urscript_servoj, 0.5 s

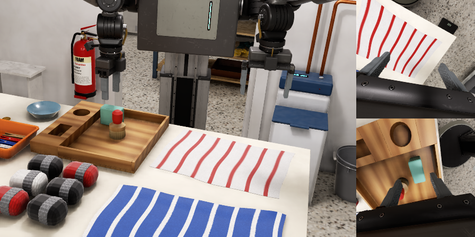R joints 116 31 -117 130 -66 9 111, 415 -214 120, 0 0 -100, -97 26 0, 64. L joints 116 32 -106 103 -84 21 159, 520 244 204, 0 0 -100, 0 100 0, 110. Torso joints 752. Base. Camera 1704 60 658, -90 -4 -43, -7 100 6
servoj([2.0237, 0.5416, -2.0362, 2.2745, -1.1564, 0.1558, 1.9337]) # right
rq_move(108) # right
servoj([2.0275, 0.5591, -1.8468, 1.7977, -1.4604, 0.3685, 2.7762]) # left
rq_move(0) # left
set_torso([0.752])
set_base([0.000, 0.000, 0.0000])

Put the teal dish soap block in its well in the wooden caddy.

servoj([1.9888, 0.5326, -2.0445, 2.2789, -1.1509, 0.1119, 1.9166]) # right
servoj([2.0275, 0.5588, -1.8469, 1.7967, -1.4604, 0.3686, 2.7756]) # left
